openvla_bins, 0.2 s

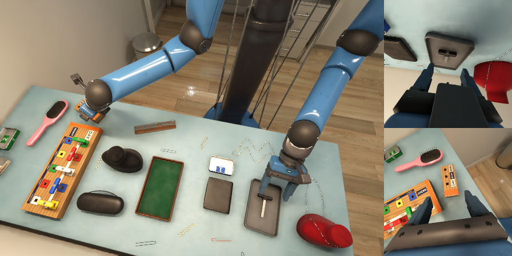R -374 -70 725, -52 11 84, 50 -76 41, 78. L 270 213 633, -20 89 42, 95 27 -13, 67. Base. Camera 729, 1 -45 -89

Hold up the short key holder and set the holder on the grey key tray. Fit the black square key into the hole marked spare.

124 134 147 131 128 128 212 128 128 128 128 128 128 182 128 128 128
